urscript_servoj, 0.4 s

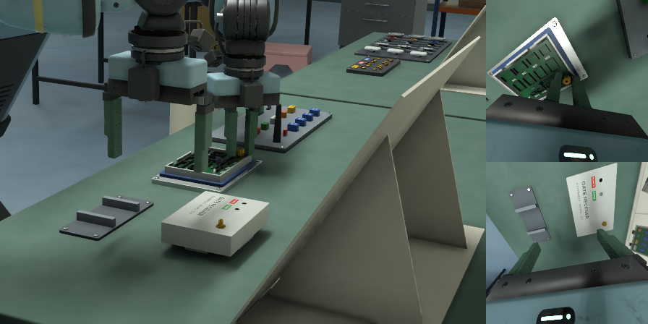R joints 133 39 -96 78 -82 92 -54, 610 -268 114, 1 0 -100, 100 5 1, 109. L joints 126 16 -98 79 -85 84 -159, 573 57 36, 0 0 -100, 67 75 0, 21. Torso joints 326. Base. Camera 1104 -1095 412, -39 87 -30, 90 43 5
servoj([2.3239, 0.6802, -1.6791, 1.3667, -1.4373, 1.6009, -0.9397]) # right
rq_move(1) # right
servoj([2.2025, 0.2791, -1.7113, 1.3806, -1.4876, 1.4578, -2.7771]) # left
rq_move(207) # left
set_torso([0.326])
set_base([0.000, 0.000, 0.0000])

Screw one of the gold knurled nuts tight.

servoj([2.3228, 0.6799, -1.6795, 1.3664, -1.4376, 1.6001, -0.9399]) # right
servoj([2.2123, 0.2746, -1.7294, 1.3728, -1.4688, 1.4482, -1.9018]) # left
set_base([0.000, 0.000, -0.0002])
